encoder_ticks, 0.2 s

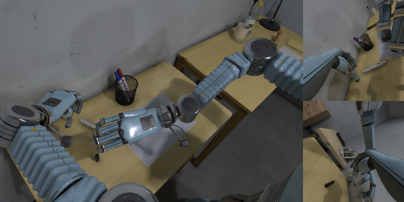R joints 95 27 -91 96 -7 -24 75, 532 272 139, 47 28 -84, 12 92 37, 40, tips 16 61 127, 25 117 127, 6 117 127, -11 118 122, -27 121 106. L joints 78 62 -71 42 -40 61 106, 695 301 104, 0 0 -100, -58 81 0, 40, tips 16 -61 127, 25 -117 127, 6 -117 127, -11 -118 122, -28 -121 106. Torso joints 289. Camera 320 438 665, 36 -54 -76, -68 -71 18
3129,2357,1007,3145,1972,1779,2898,40,16,61,127,25,117,127,6,117,127,-11,118,122,-27,121,106,2935,2752,1242,2523,1597,2746,3252,40,16,-61,127,25,-117,127,6,-117,127,-11,-118,122,-28,-121,106,289

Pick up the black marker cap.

3196,2312,942,3098,2006,1810,2861,40,16,61,127,25,117,127,6,118,127,-11,118,122,-27,120,106,2935,2752,1241,2525,1597,2744,3254,40,16,-61,127,25,-117,127,6,-118,127,-11,-118,122,-28,-121,106,289
